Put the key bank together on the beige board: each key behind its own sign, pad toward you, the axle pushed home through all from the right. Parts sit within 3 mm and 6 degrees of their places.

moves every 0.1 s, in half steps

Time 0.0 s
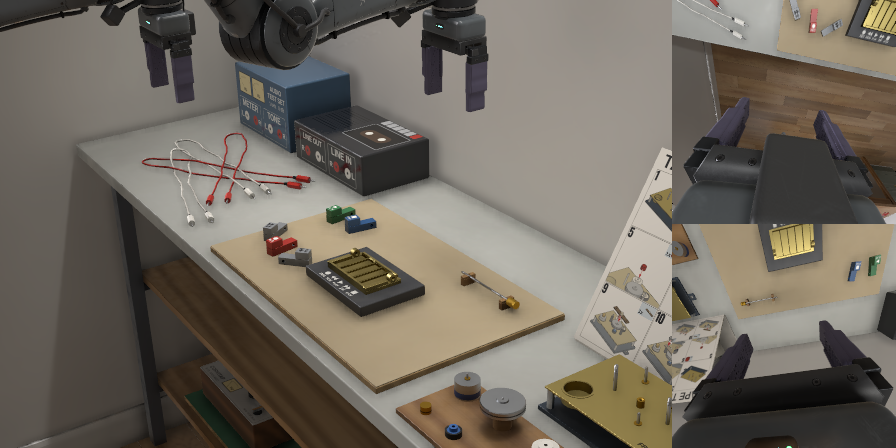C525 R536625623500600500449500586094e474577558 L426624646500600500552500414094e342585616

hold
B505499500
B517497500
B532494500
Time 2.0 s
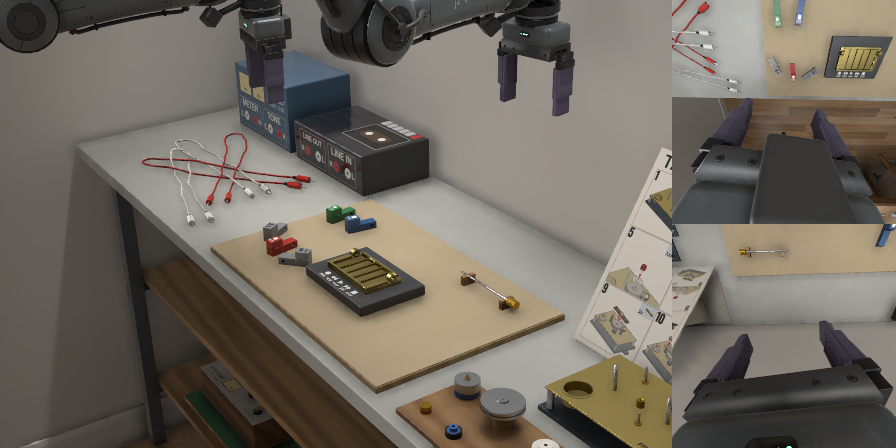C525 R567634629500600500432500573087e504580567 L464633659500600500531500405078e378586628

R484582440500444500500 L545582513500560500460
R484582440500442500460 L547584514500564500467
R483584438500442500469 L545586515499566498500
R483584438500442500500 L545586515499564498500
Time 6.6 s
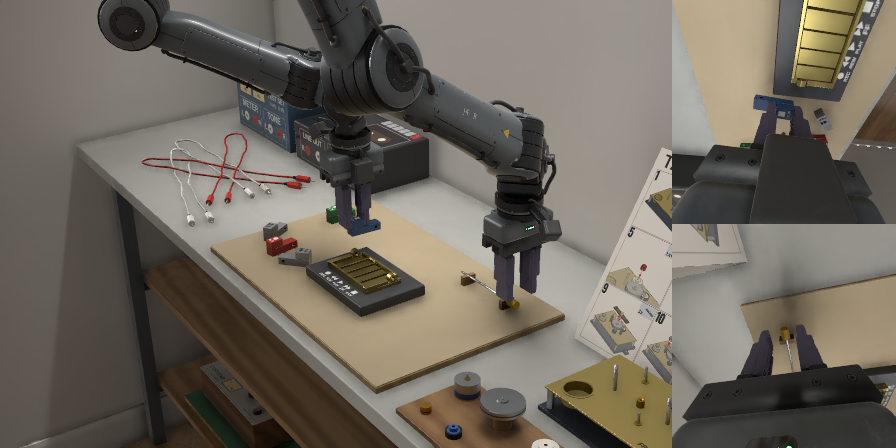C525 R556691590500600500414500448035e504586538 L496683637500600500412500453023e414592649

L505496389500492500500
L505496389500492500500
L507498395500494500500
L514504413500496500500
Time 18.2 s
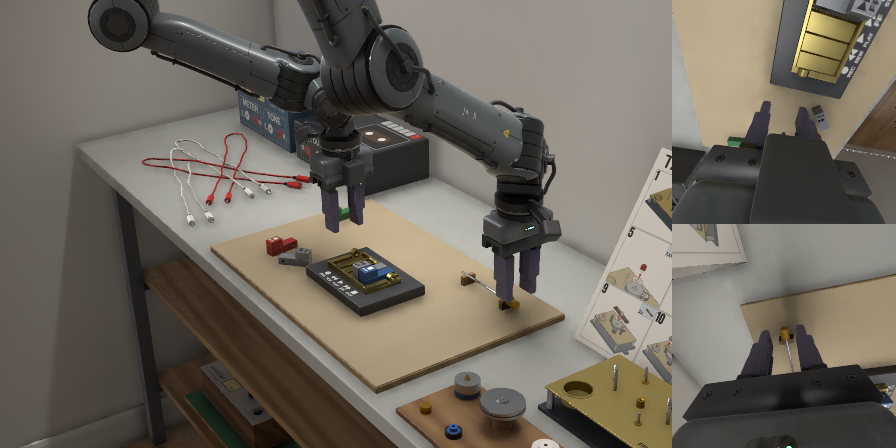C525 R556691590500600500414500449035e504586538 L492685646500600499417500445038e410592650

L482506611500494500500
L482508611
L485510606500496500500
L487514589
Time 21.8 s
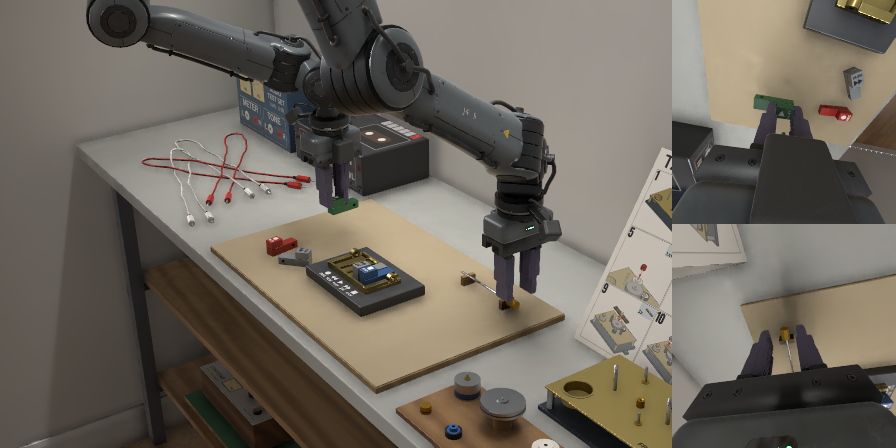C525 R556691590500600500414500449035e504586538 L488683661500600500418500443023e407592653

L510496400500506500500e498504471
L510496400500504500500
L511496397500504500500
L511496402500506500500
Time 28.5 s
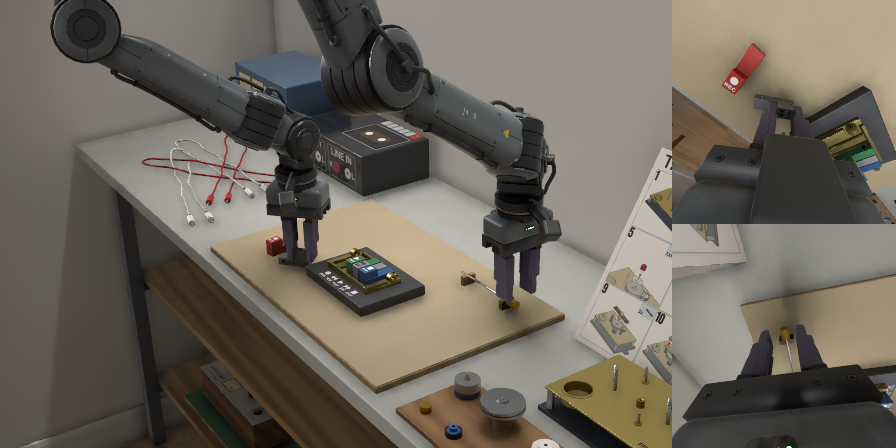C525 R556691590500600500414500448035e504586538 L474695636500600500595500469023e402590619

hold
hold
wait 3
L500482500
L502464499500502500500
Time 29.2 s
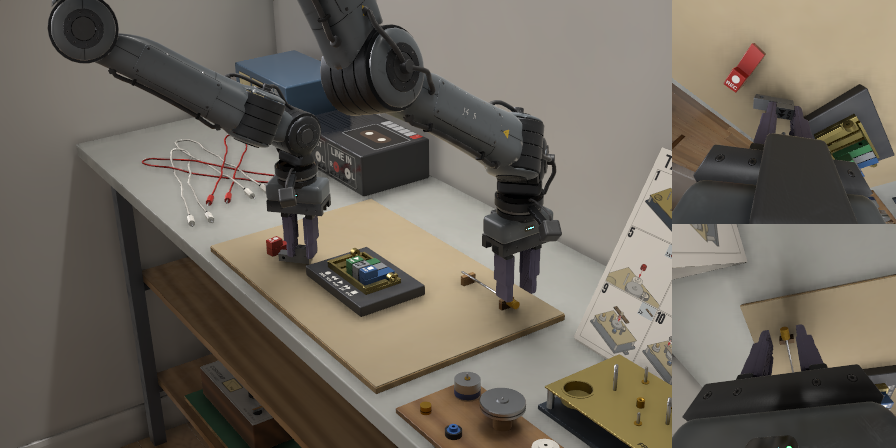C525 R556691590500600500414500448035e504586538 L474692636500600500595500469023e402590619

L507454494501516502500
L512452491501534502500
L514464490500554500500
L514482490498570501500
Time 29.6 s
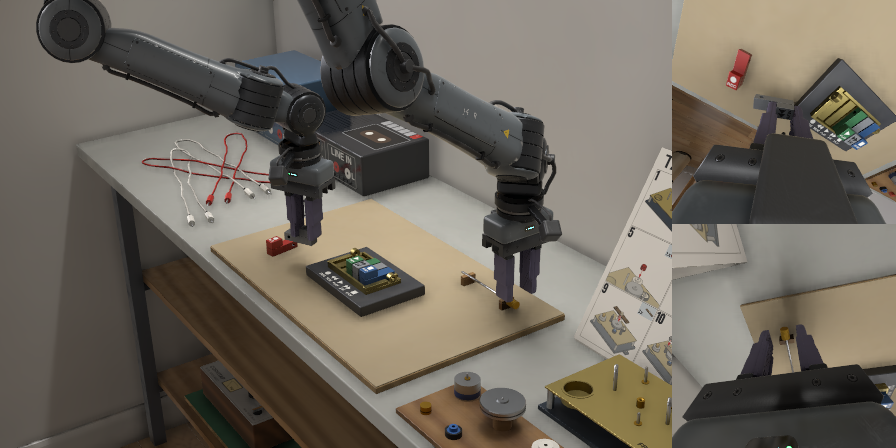C525 R556691590500600500414500449035e504586538 L476684634500600500580500441023e397590624

L516492489498576501500
L518496489500576500500
L515498488500578500500
L517498487498578501500
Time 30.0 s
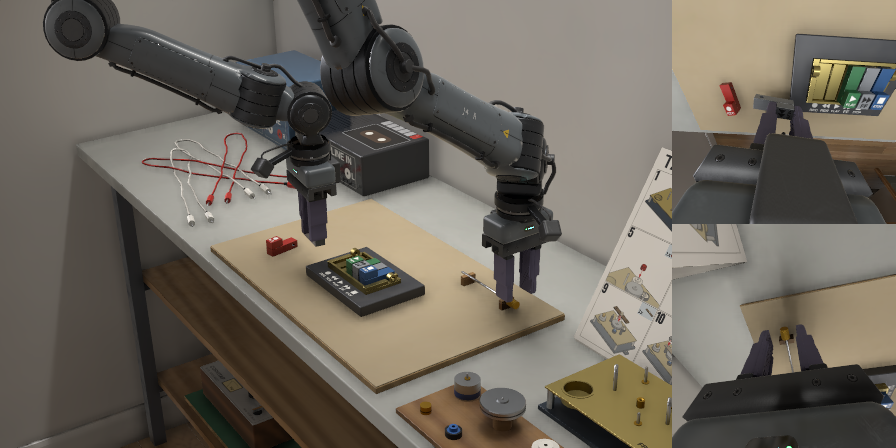C525 R556691590500600500414500448035e504586538 L480683632500600501533501406023e398592634

L519496485498576501500
L519496485498576499500
L519498487499578498500
L519498487500578500500
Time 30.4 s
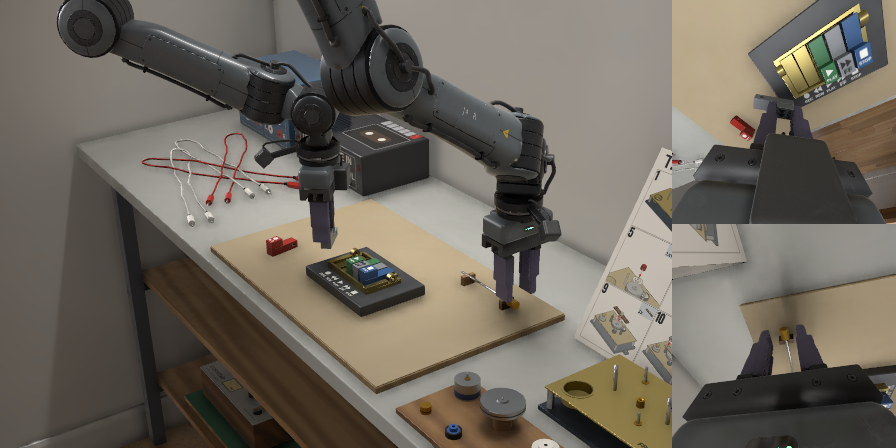C525 R556691590500600500414500448035e504586538 L484682628500600500474500404023e401592641

L519498487500576500500
L517498485498576501500
L517498485498576501500
L519500485500572500500
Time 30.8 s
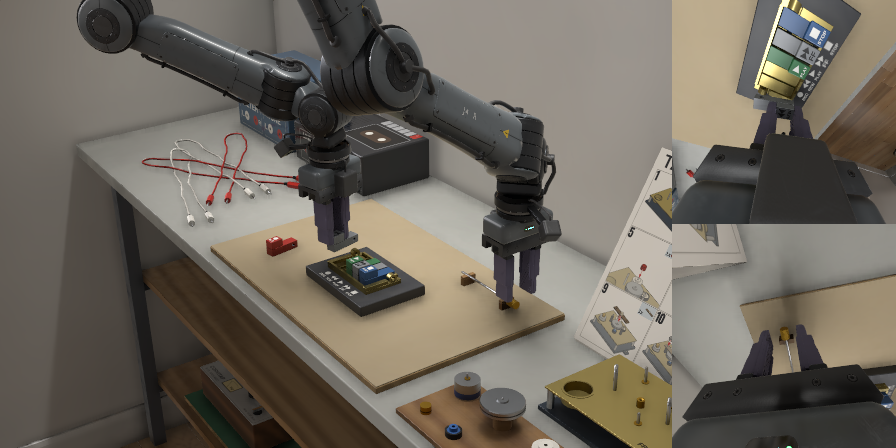C525 R556691590500600500414500449035e504586538 L488682625500600500424500435023e407592647

L522504475500548500500
L523508469500522500500
L517508472498508501500
L511506487
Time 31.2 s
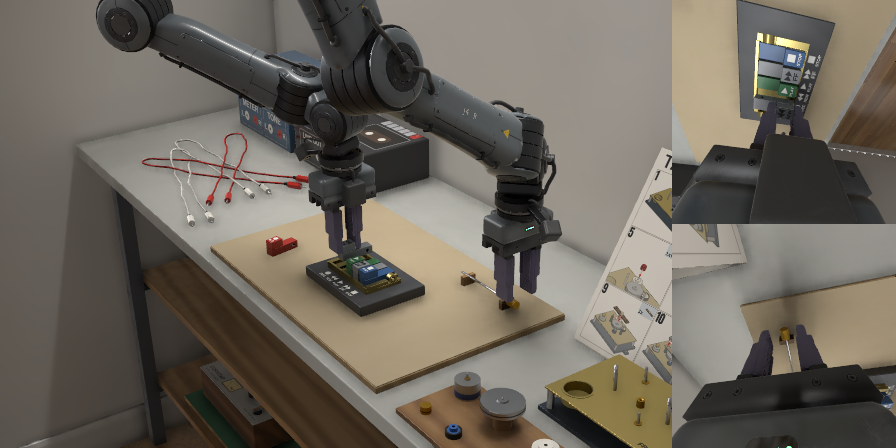C525 R556691590500600500414500449035e504586538 L492684620499600500414499449023e415592648

L503502495500500500500
hold
hold
hold
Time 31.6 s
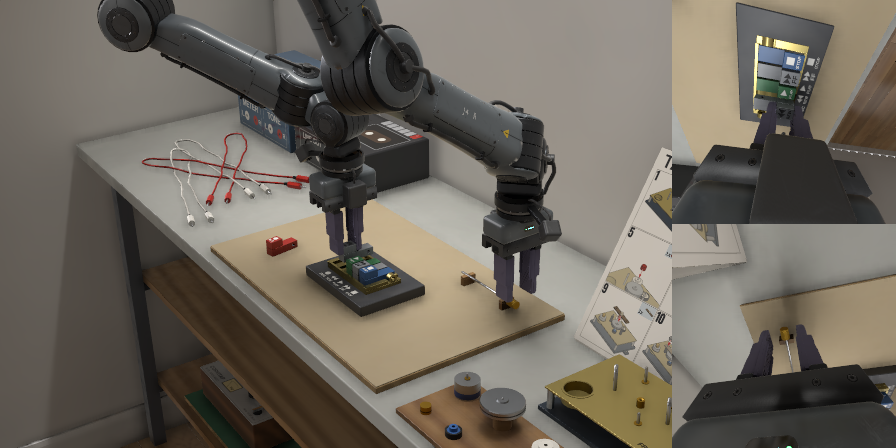C525 R556691590500600500414500448035e504586538 L493684619500600500414500449023e416592647

L500508500
L500516500
L502518499
L501516502
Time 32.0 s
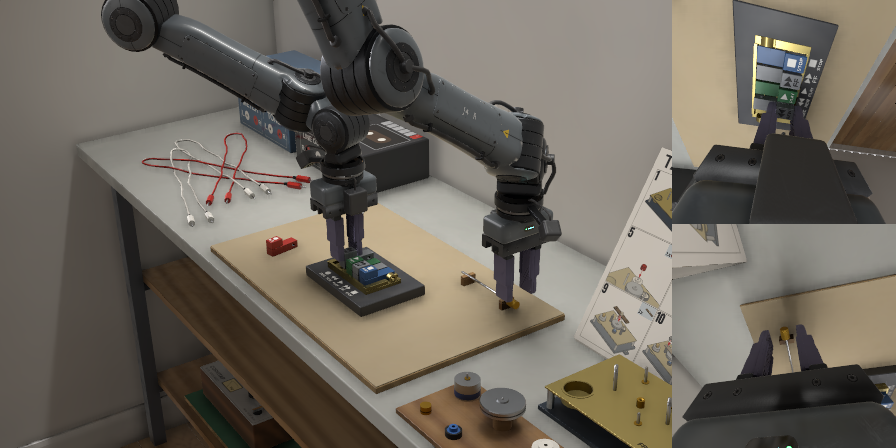C525 R556691590500600500414500449035e504586538 L493687619500600500414500449023e417592647

L500514500
L498510501500500500510
L500506500500500500509
hold
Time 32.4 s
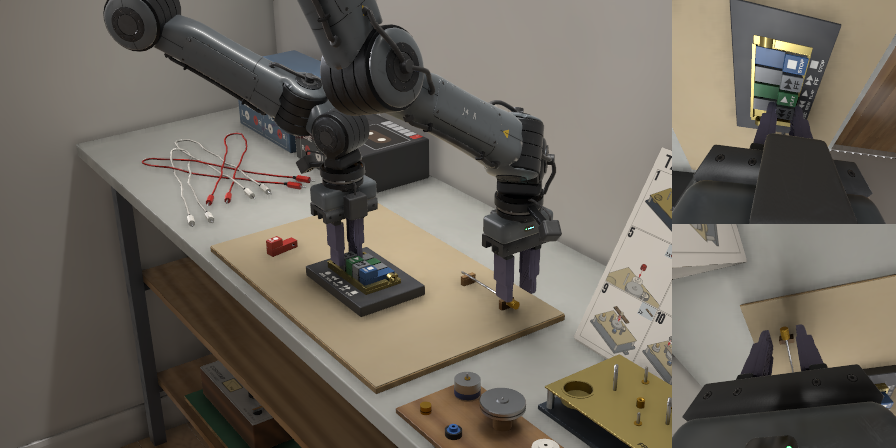C525 R556691590500600500414500448035e504586538 L493689619500600500414500449027e418592647

hold
hold
hold
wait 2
L495484505
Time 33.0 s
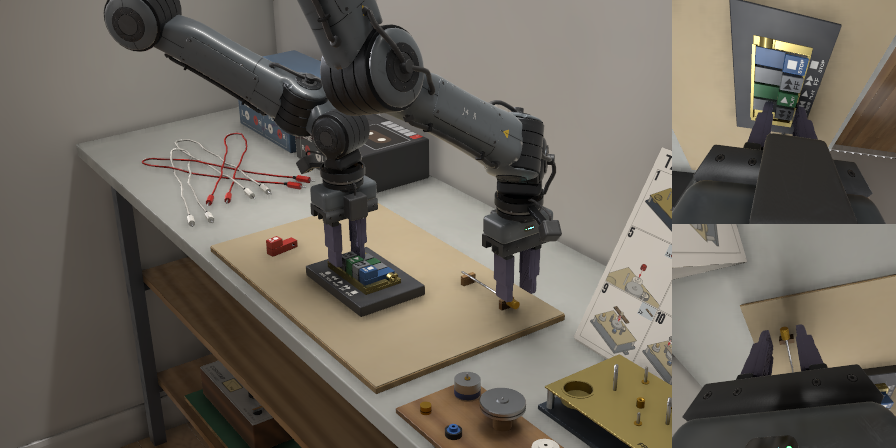C525 R556691590500600500414500448035e504586538 L493688619500600500414500449032e418592647

L487470514
L462476537500496500500
L440492560500490500506
L422504573500488500500
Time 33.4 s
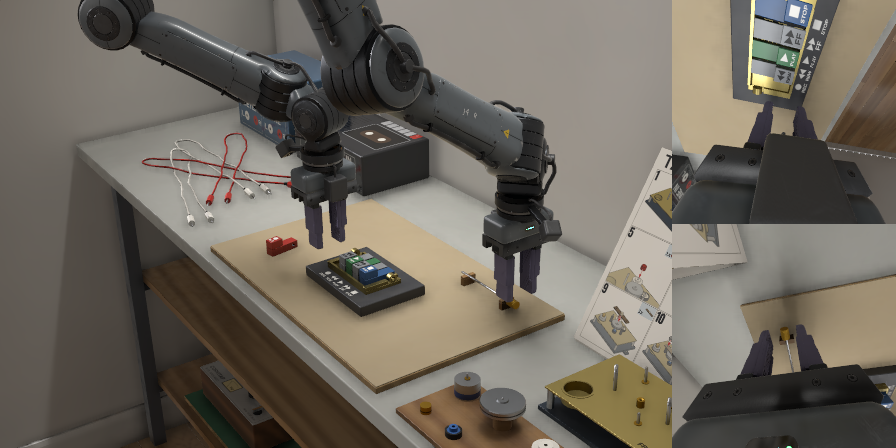C525 R556691590500600500414500448035e504586538 L483684629500600500417500444032e407592651

L421508575500488500500
L421512575500488500500
L422514573500490500500
L436518561500492500500
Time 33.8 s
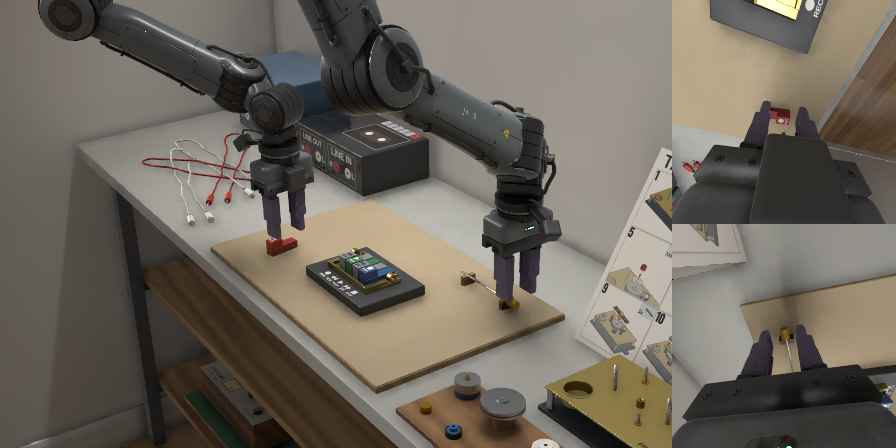C525 R556691590500600500414500449035e504586538 L465687645500600500422500438038e390589657

L454520546500492500500
L474514526
L487508512
hold
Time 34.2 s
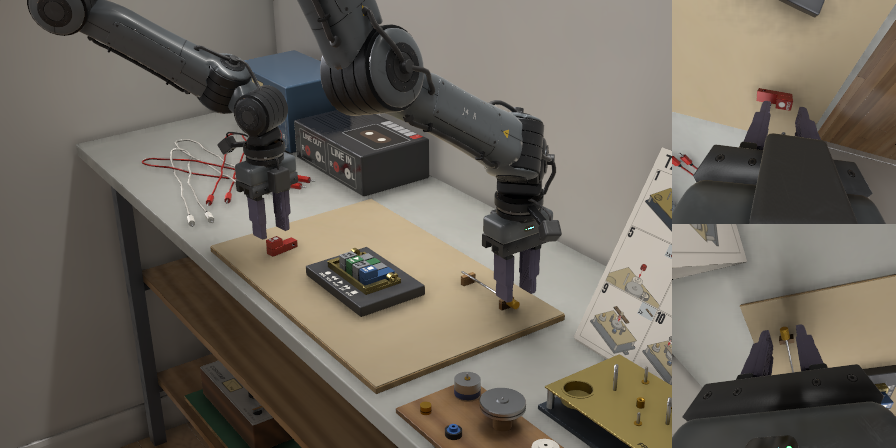C525 R556691590500600500414500449035e504586538 L460690650500600500423500436038e385587660

hold
hold
R499510498 L500508500
R501520498 L500518500
R501524498 L500522500
